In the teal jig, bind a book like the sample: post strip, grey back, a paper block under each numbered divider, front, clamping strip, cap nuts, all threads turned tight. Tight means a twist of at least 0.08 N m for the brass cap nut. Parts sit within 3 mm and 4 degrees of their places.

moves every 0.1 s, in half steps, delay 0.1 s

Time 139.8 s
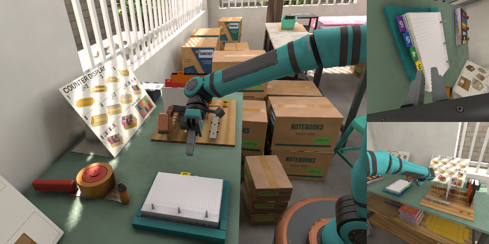C531 R499615398481556419487417446013

R511426633529500493500
R511424635529500493500
R511424635529500493500
R509424635529498493500
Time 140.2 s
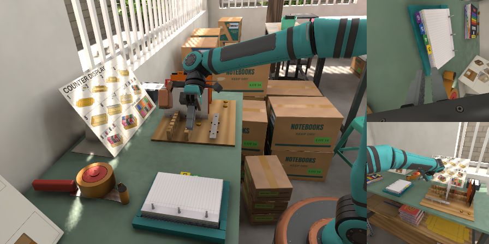C531 R501604419483568428485426434013

R509424635529498493500
R509426635531498493500
R509430639531500493500
R510442641531500493500
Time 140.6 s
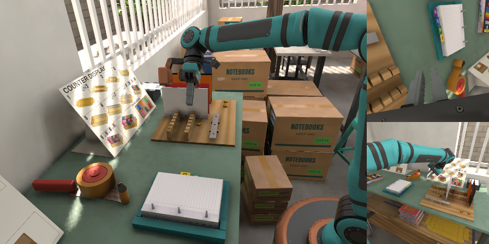C531 R502593440486579440483438423013

R510456645531500493500
R510472650531498493500
R511488654533498492500
R511500657533498492500
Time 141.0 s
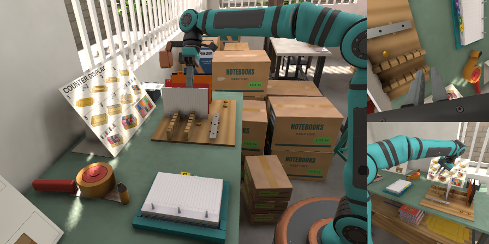C531 R503586463489588454481452414013

R511508659535498492500
R512512661535498492500
R509512660535498492500
R511512661535498492500
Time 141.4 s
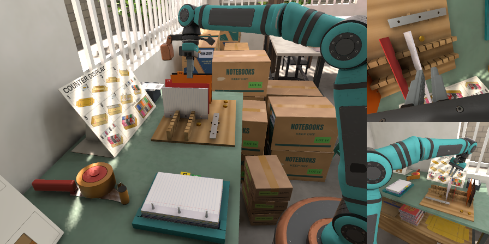C531 R505588491494596472480471406013

R510512659535498492500
R510514651533500493500
R509522635529500494500
R507528609525500494500
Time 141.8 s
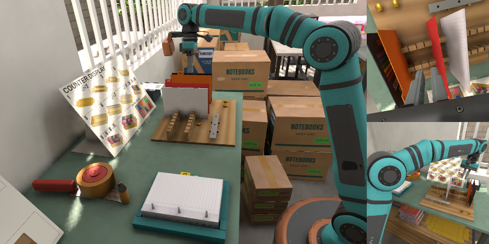C531 R506589512497599487479487403013

R505534581520498496500
R505530550
hold
R502508510
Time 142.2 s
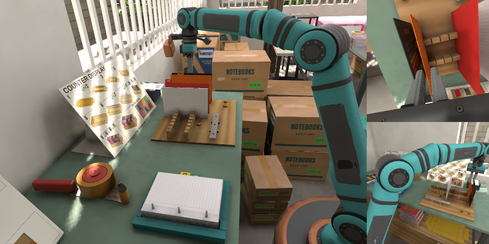C531 R507594525499600496479496402013

hold
hold
hold
R502496498
R502502498
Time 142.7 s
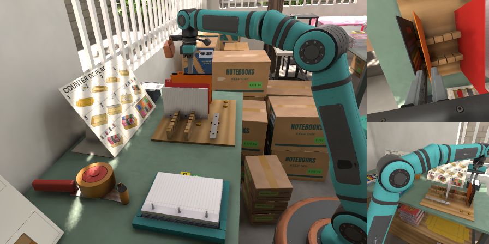C531 R507595526499600497479497402013

R502516498
R502528498
R501538496
R501540496
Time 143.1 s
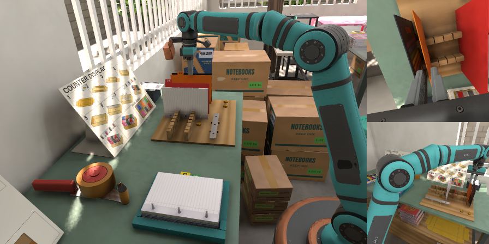C531 R507598526499600497479497402013

R501540496
R502532498
R502520498
hold
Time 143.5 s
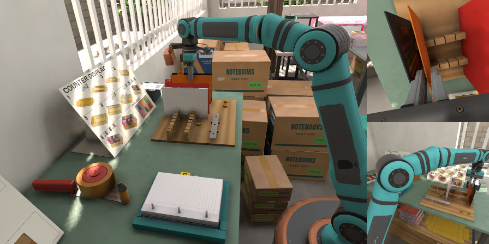C531 R506604525499600497479497402013

hold
R502498498500500500487
hold
hold
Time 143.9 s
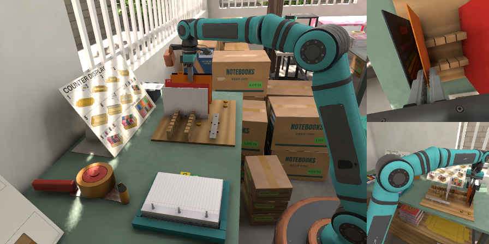C531 R506605525499600497479497402001

hold
R502488500
R502470500
R502444500
R504412499
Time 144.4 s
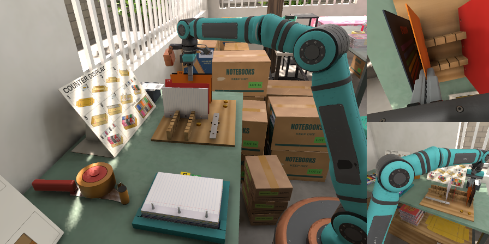C531 R506604526500600497479497402001

R504390497
R502370498
R502356498
R502350498
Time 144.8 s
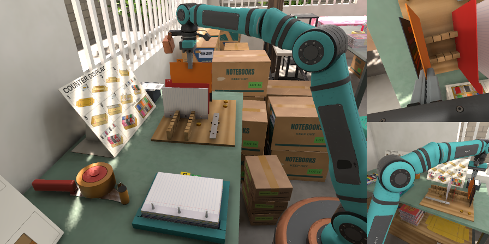C531 R506587526499600497479497402001

R502356491
R502368481496500501500
R502394459492502502500
R498426433484502503500
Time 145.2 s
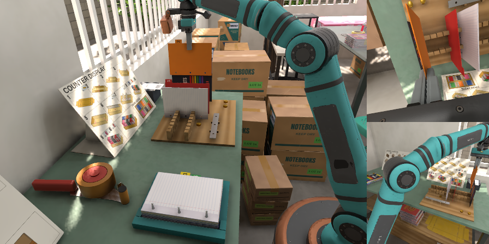C531 R506566524499600496479496402001

R496464405477500505500
R494494378471500506500
R494518360467500507500
R494532350463502508500
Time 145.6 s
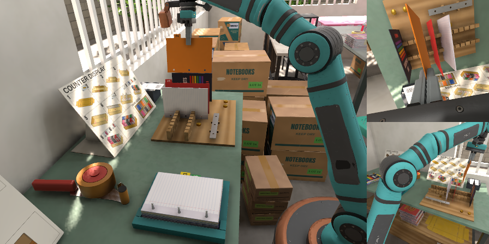C531 R505560510497599485479484403001

R493536344463502508500
R493538344461502510500
R492538344461500511500
R492538344461500511500
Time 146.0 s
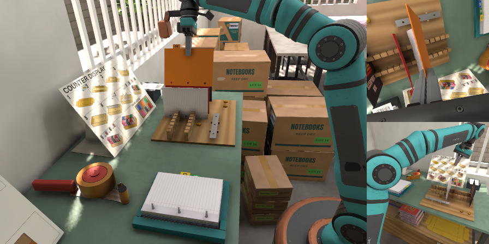C531 R504566487492594466480465409001

R492540344461500509500
R493540344463502508500
R493542346463502508500
R494546350463502508500
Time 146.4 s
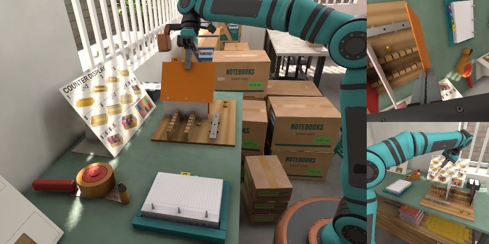C531 R502573463488585448482447417001

R493552352463500508500
R494558356463500508500
R493564358465502508500
R493566360465502510500
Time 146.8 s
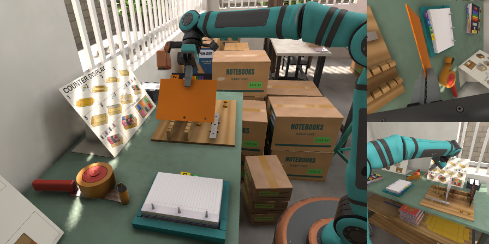C531 R501581440485572433484431429001

R494568362465502510500
R495568362465502510500
R493570362467502508500
R493568362467502508500
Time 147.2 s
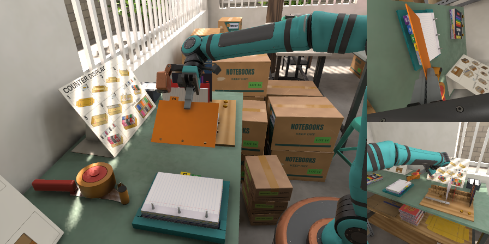C531 R499592419481558421487419443001

R493568362467500508500
R493568364467500508500
R494568368467500508500
R495564372467502508500
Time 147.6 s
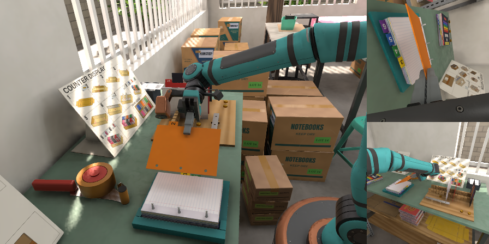C531 R498602398479543412491409459001

R496558386471502507500
R498550402475502506500
R498536429482502504500
R500522457
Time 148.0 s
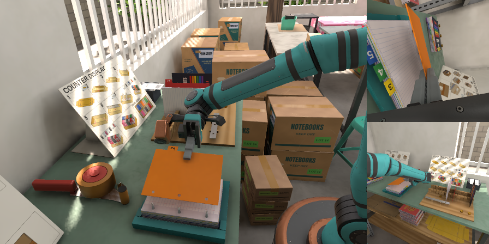C531 R497611381478528406494404473001

hold
hold
hold
hold
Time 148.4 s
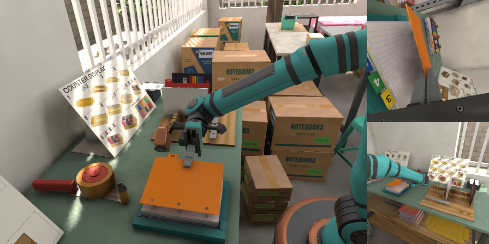C531 R497613377477525406494403476001

R500502498
R500504498
R500510498
R501514498499498502500
R502520500
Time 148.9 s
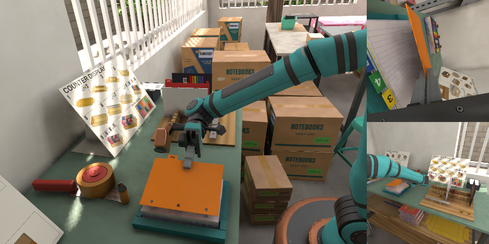C531 R497615377477525406494403476001

R502522500
R502522500500500500500
R502518498
R502512498
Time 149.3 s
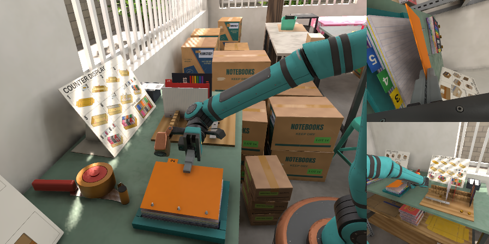C531 R497618377477524406495403477001

hold
hold
hold
hold
R502498500500500500534
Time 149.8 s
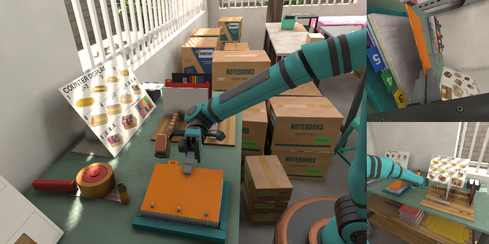C531 R497620377477524406495403476001

hold
hold
hold
R502498501504500499500
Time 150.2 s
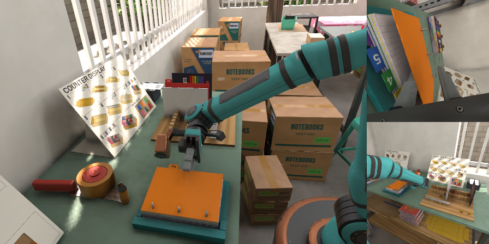C531 R497620377477524406495403477035

R503498505510500498500
R505498513518500496500
R509500519525500494500
R508500523529500493500
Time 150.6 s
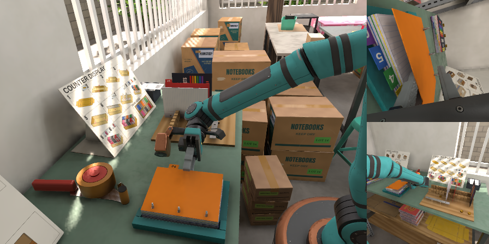C531 R497620378478529407493404472035

R508500525531500493500
R508500525532500494500
R508500523530500495500
R507496527526500496478
